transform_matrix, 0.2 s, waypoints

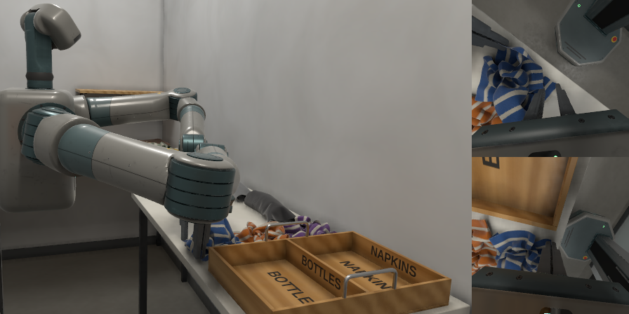R 409 -243 23, 0 24 -97, -100 -8 -2, 2. L 435 -94 13, 0 0 -100, -71 70 0, 28. Base. Camera 47 -1274 445, 40 90 -16, 92 -40 4
right matrix: 0.086 -0.996 -0.002 0.409 -0.967 -0.084 0.240 -0.243 -0.239 -0.019 -0.971 0.023; gripper: 0.002
left matrix: -0.704 -0.711 -0.002 0.435 -0.711 0.704 0.002 -0.094 0.000 0.003 -1.000 0.013; gripper: 0.028
base: 0.000 0.000 0.000

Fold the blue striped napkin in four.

right matrix: 0.085 -0.996 -0.001 0.409 -0.967 -0.083 0.240 -0.244 -0.239 -0.019 -0.971 0.023; gripper: 0.000
left matrix: -0.699 -0.715 -0.001 0.436 -0.715 0.699 0.003 -0.095 -0.001 0.003 -1.000 0.009; gripper: 0.018
